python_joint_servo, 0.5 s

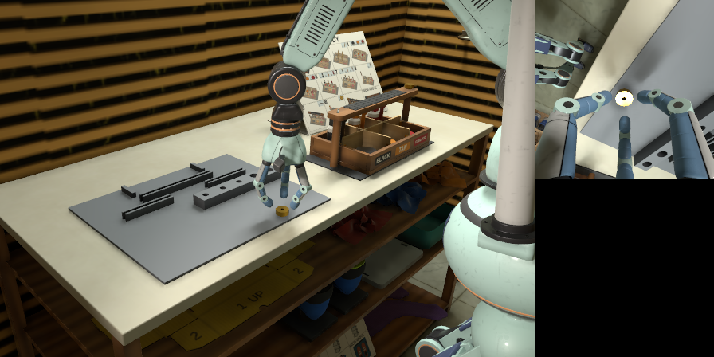R joints -33 30 117 -10 26 34, 343 241 47, 0 1 -100, 99 12 0, 43, tips 0 -30 147, 25 15 147, -25 15 147. Torso joints 271. Base. Camera -284 920 527, 64 -64 -43, -70 -71 2
arm.servo_j([-0.577, 0.526, 2.045, -0.169, 0.451, 0.602])
arm.gripper.move(0.043)
arm.move_thumb(0.000, -0.030, 0.147)
arm.move_index(0.025, 0.015, 0.147)
arm.move_middle(-0.025, 0.015, 0.147)
torso.move(0.271)
base.move(0.000, 0.000, 0.000)

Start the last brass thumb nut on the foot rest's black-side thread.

arm.servo_j([-0.573, 0.570, 2.044, -0.184, 0.408, 0.607])
arm.move_thumb(0.000, -0.029, 0.147)
arm.move_index(0.026, 0.015, 0.146)
